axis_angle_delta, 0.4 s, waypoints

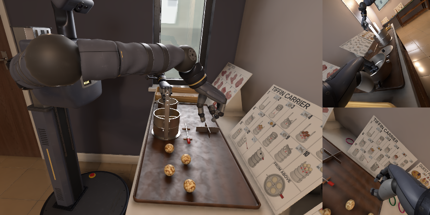R 647 -159 195, 0 0 -100, 97 22 0, 10, tips 15 29 125, 16 64 125, 6 43 75, -10 40 66, -21 39 60. L 413 388 40, 17 -33 -93, -43 82 -38, 20, tips 15 -29 125, 24 -64 125, 6 -65 125, -10 -40 66, -21 -39 59. Base. Camera 574 -708 454, -15 91 -39, 98 18 3

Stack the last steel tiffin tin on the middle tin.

right position: 0.0 0.1 0.0; rotation: -1.00 0.04 0.08 0.1; thumb: 0.0 0.0 -0.1; index: 0.0 0.0 0.0; middle: 0.0 0.0 0.0; ring: 0.0 0.0 0.1; little: 0.1 0.0 -0.1
left position: 0.0 0.1 0.0; rotation: -0.08 -0.20 -0.98 0.2; gripper: 1.0; thumb: 0.0 -0.6 0.0; index: 0.0 0.5 0.0; middle: 0.0 0.5 0.0; ring: 0.0 -0.1 0.0; little: 0.0 0.0 0.0
base: 0.0 0.0 0.0
